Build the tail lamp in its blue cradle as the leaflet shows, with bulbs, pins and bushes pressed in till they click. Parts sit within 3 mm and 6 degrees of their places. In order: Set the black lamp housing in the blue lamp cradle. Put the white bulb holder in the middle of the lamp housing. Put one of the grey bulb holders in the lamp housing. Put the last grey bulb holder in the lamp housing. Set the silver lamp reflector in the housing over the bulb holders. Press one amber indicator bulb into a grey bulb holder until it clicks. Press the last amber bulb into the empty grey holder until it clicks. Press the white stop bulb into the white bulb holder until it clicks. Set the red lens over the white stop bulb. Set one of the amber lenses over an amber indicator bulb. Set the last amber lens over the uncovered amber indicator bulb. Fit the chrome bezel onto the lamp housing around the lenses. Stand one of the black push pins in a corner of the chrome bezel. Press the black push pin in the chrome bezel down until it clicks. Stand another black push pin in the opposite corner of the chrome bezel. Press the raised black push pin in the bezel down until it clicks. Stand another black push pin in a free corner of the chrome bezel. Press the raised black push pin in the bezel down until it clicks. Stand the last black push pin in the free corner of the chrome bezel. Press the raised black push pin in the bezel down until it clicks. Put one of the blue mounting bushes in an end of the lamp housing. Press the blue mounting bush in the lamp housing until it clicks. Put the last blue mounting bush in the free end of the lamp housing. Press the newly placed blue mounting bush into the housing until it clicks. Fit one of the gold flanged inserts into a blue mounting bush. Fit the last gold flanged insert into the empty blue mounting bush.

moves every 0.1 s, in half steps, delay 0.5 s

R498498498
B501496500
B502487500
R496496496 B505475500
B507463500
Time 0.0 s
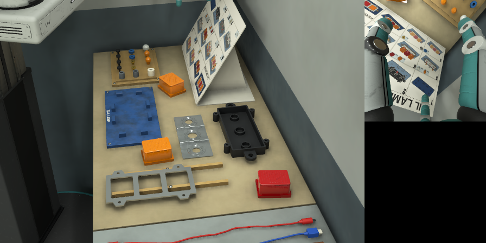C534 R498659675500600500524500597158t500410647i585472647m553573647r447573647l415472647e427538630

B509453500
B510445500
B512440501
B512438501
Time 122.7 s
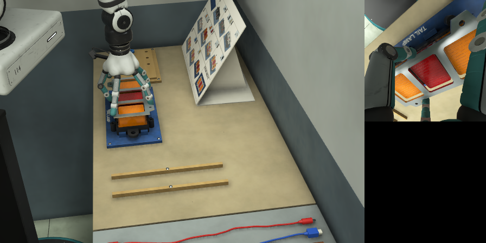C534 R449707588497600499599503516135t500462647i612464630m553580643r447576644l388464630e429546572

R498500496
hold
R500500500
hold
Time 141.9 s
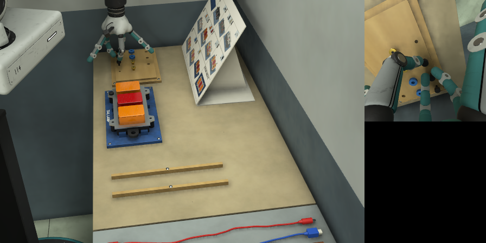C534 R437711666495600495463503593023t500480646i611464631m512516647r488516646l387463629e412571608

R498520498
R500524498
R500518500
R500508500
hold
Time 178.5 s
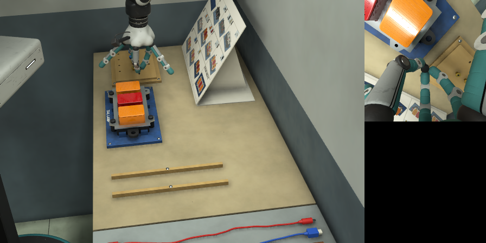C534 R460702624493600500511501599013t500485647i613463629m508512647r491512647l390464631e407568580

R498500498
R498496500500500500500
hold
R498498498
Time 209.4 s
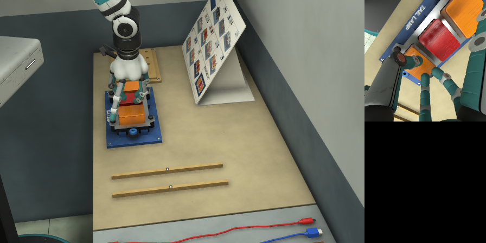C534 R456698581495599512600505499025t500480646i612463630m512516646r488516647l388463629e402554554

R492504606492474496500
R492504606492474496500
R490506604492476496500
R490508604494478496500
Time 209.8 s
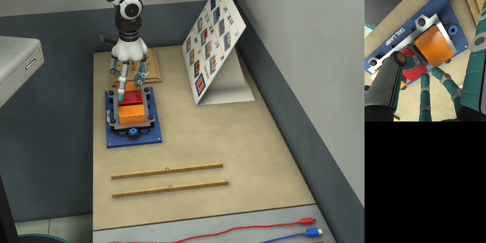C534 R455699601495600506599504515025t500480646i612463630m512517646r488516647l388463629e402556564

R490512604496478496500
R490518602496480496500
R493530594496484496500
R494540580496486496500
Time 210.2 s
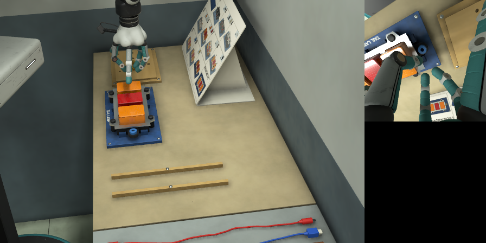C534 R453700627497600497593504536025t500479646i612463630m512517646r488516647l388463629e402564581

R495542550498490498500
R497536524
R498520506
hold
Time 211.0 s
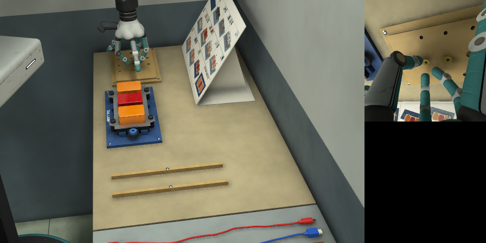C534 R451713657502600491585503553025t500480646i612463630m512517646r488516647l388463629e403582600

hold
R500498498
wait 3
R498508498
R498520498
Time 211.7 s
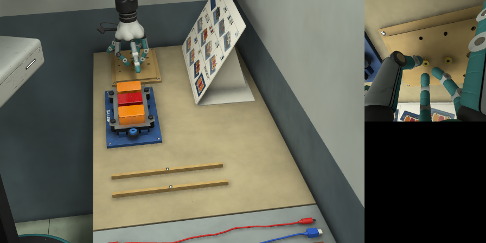C534 R451713657502600492585503553025t500480646i612463630m512517646r488516647l388463629e403583600

R498522498
R498516498
R498508498
hold
hold
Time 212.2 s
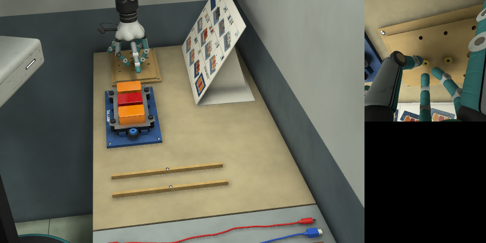C534 R451714657502600492585503553025t500480646i612463630m512517646r488516647l388463629e403583600

hold
Rt500503500i501500499m498498500r502497500
Rt500504500m497496500r503496500
Rt500504500r503496500
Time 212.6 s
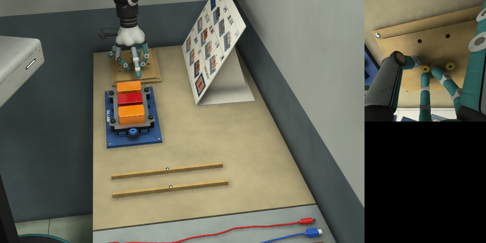C534 R451718657502600492585503553025t500480646i612463630m512517646r488516647l388463629e404586601

Rt500501500m500499500r501499499
Rt500502499i500500499m499499499r502498499l502501502
Rt500501500i502499498m499499500r501499500l499500500
Ri502499498m499499500r500499500l500500501
Rt500501500i502500498r500499500l502501502
R498490498i500501500m499499499r501499499
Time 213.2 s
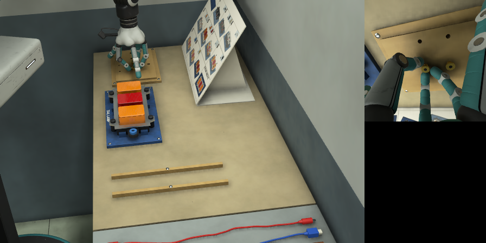C534 R451718657502600492585503553017t500483646i611464631m510514647r490513647l388463629e404586601

R498476498i499500501
R499462482498500500500m499499499l500500499
R496452456496504498500i501499499
R494454428492508498500t500501499l498499498
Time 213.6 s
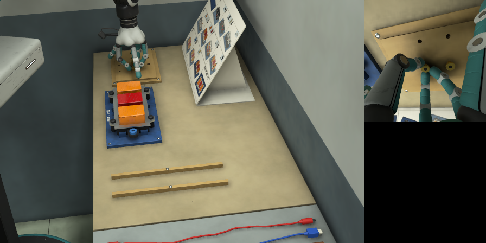C534 R451718657502600492585503553015t500484646i611464631m509513646r491512646l387463629e404586601

R493464403488510497500
R494476391488510499500
R492484393488510499500t500501500
R493492409490508499500
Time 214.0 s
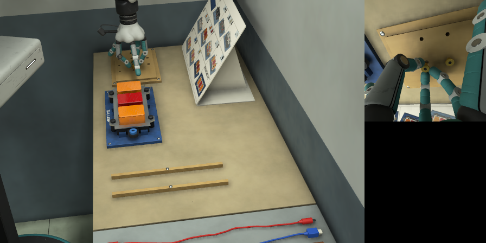C534 R451712654502600491585503553014t500485646i609464633m509512646r492512646l394466635e403580598

R496504436494506500500r500499500
R496510464496502500500
R497504486
Rm500499500
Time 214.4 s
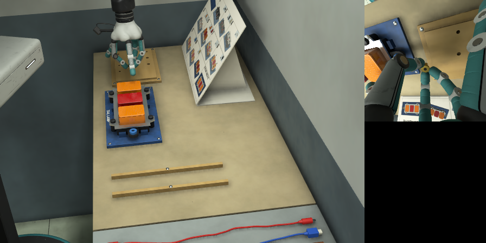C534 R450706636503599485588505547014t500485646i609464633m509512646r492512646l395466636e401571591

hold
Rr501499499
R498504498
R498514496
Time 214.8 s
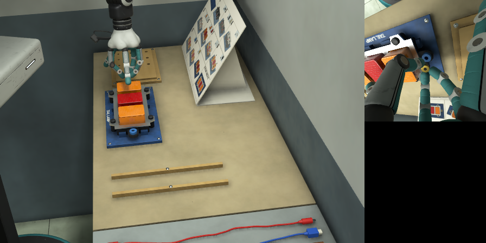C534 R449706621503598480590507543014t500485646i609464633m509512646r491511646l395466636e402567586

R500520496m499499500
R500518498
R498514500
Rm499499499
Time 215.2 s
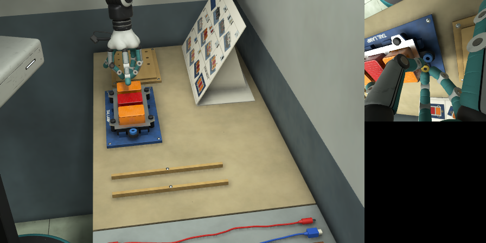C534 R449706621503598479590507543014t500485646i609464633m509512646r491511646l395466636e402567586

R498502498
R498502498t500502499
R498504498
R498508498
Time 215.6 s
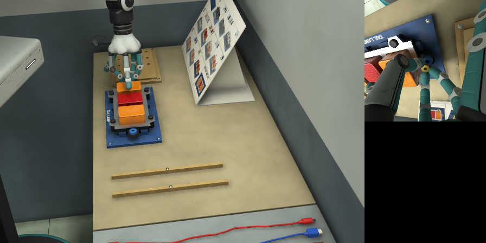C534 R450710621503598479590507543013t500485646i609464633m509512646r492511646l395466636e403570587

R498508498
hold
R498498498
hold
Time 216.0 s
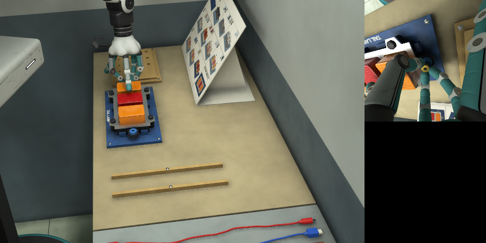C534 R450711621503598479590507543013t500485646i609464633m509512646r492511646l395466636e404570588

Rt500498501i504499496m500501501r499501501l492497493
R498494500t500499500i502499498m499500500r500501500l494498494
R498486500i501500499l496499496
R498478500t500501500r501500500l500500499
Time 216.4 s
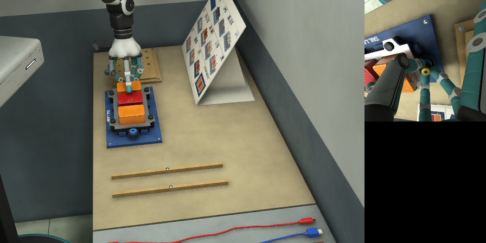C534 R450713621503598479590507543011t500486645i609464633m508511646r492511646l395466636e404571588

R500476500i500501500l503501503
R500478502m500499500
R500480502r500499500l503501503
R500484500i502499498
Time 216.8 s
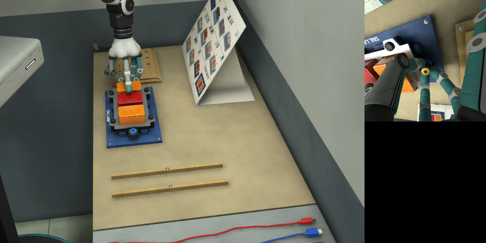C534 R449713621503598479590507543013t500485646i610464632m508512646r492511646l391464632e404571588

Rl501500500
Rt500501500
Rl501500500
hold
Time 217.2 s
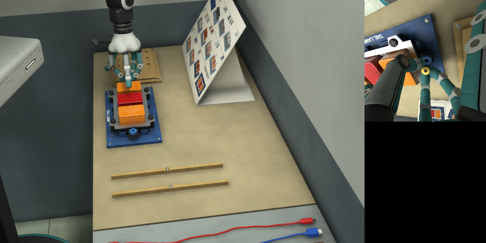C534 R450708622503598479590507543012t500486646i606466635m508512646r492511646l392465634e402568586

R496504498498502498500m499499499
R494516498496502498500t500501499
R494524498496500500500
R496524498r501499500
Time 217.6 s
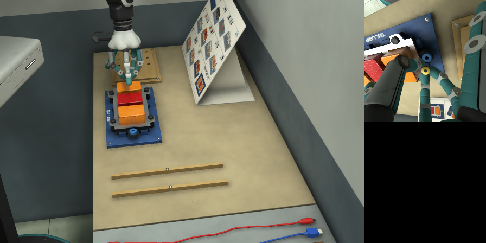C534 R450707622503598479590507543012t500486646i606466636m508512646r492511646l394466635e402568586

R498516498m500499500
R498508498
R498502498
R498502500
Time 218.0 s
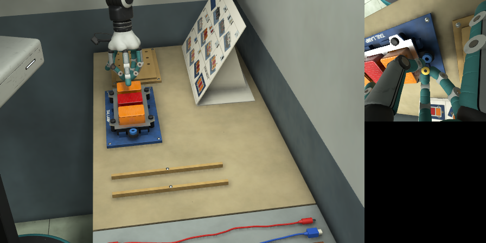C534 R449709621503597477590507542011t500486646i606466636m508511646r492511646l395466635e403570588

R498504500
R498506498t500501500
R498504498
hold
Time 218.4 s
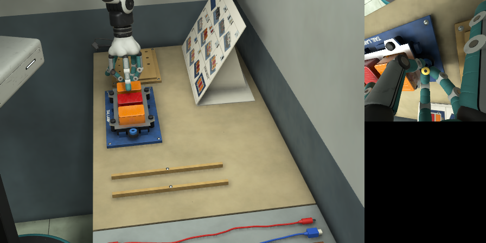C534 R449712621503597477590507542011t500486646i606466636m508511646r492511646l395466635e404572589

hold
R496490496l499500500
R496480496i504499497r500501500l498499499
R498474496t500499500l498499499
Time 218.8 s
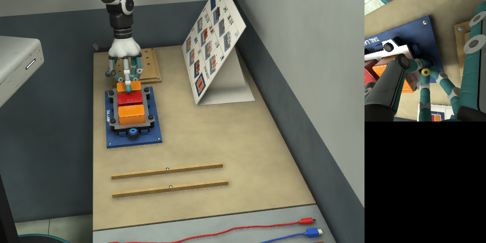C534 R449714621503597477590507542010t500487645i606466636m508511646r492510646l395466635e404572589

R498474498i504498496l498500499
R496482498l499500499
Rt500501500l498500498
R498498498
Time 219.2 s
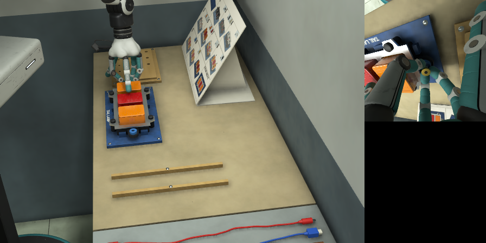C534 R449713621503597477590507542009t500487646i606466636m508510646r492510646l394466635e404572589

Ri503499498l497499498
R498500498
R498508498496500498500
R498518500494500498500
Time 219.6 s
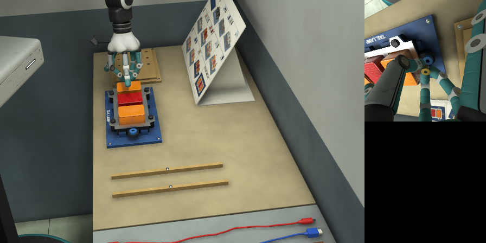C534 R449708621503597477590507542010t500486646i607465634m508510646r492510646l392465634e402569587

R498520500496500500500t500499500
R498516500498500500500
R498508498
R498504498
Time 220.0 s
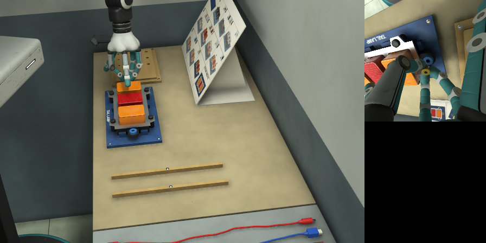C534 R449709621503597477590507542010t500487646i608464633m508510646r492511646l391465633e402570588

R498504498t500501500i499501501l501500501
R496506498
R496508496i498501501r501499500
R496510494i498501501
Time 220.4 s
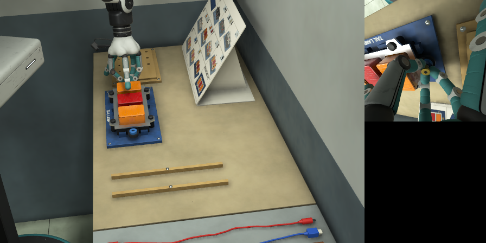C534 R449713621504596474590508542010t500487646i609464632m507510646r492511646l391465632e404572590

Ri498501501
Ri499500501
Ri500499500r501500500l499500499
Ri501499499
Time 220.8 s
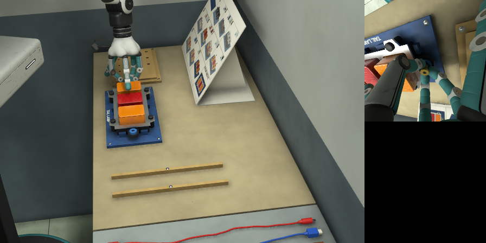C534 R449713622504597474590507542009t500487646i609465633m506509644r492511646l391465633e404573590

R496506492i502500499m503503503
R498496492l497499498
R498484492i502500499
R502476494t500499500r500501499l497499497
R504474498i501499499l499500499
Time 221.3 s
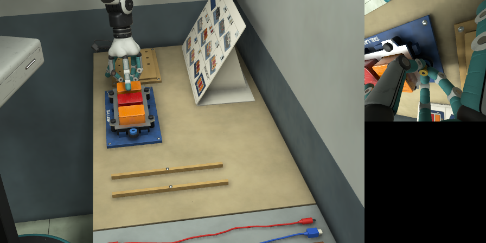C534 R449714622504597474590507542008t500487646i606465634m505508643r492510646l391465633e404573590

R504482500i502499498
hold
Rt500501500i500500499m499499499r501499500l501500501
Rl503500502
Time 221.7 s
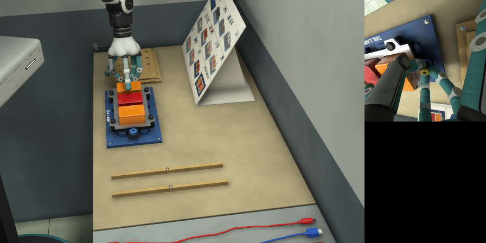C534 R449712621504596474590508542010t500487646i609465633m508510646r492510647l391465633e404572590

R496500498i499500500l503501503
R492506496508500500500l503501502
R490512495514500503500
R492512496l500500499
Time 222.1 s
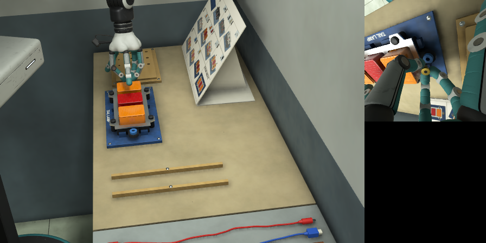C534 R450709621504596474590508542011t500486646i610464632m508511646r492511646l390465632e403570588

R496512496504500500500i505499496l499500499
R498508498m500501500l498499499
Ri505498495r499501500l498499499
R498500502
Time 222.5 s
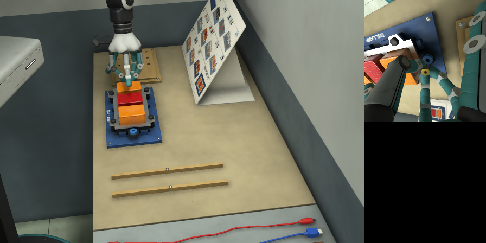C534 R450710621504597476590507542009t500487646i605466636m508510646r493510646l393465634e403570588

R498500504i503499497l499500499
R498500502m500499500r500499500
R498502498i503499497r501499500l501500500
R498504496l502501501
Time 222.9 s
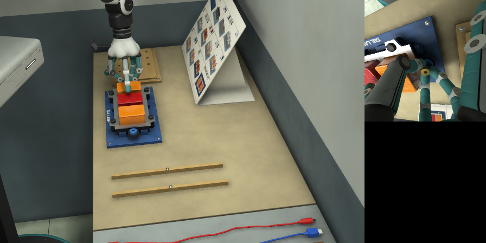C534 R449713621503598480590506543010t500487646i607465635m508510646r493510646l392465634e404570588

R498506496i502499498l502501502
Rm499500500
hold
Ri504499496l500499500
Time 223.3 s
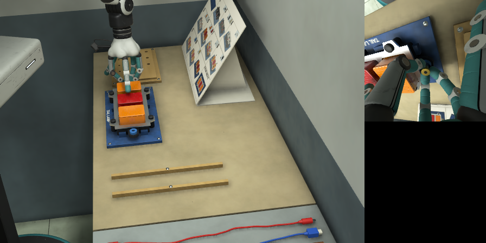C534 R449713621503598480590506543010t500487646i607465634m508511646r492511646l391465633e404571588

Rl499499499
R496502496i505499496
R496496496m500501501l498500498
R496488496
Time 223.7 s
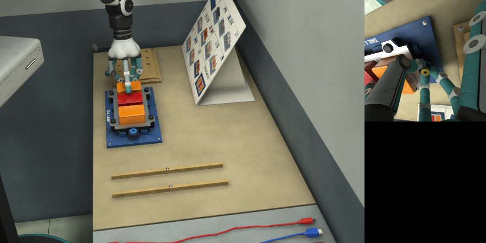C534 R449713621503598481590506543009t500487646i606465635m508510645r492510646l393465634e404571588

R498480496i503499497
R500476498t500499500r499501500
R500478500
R500480500
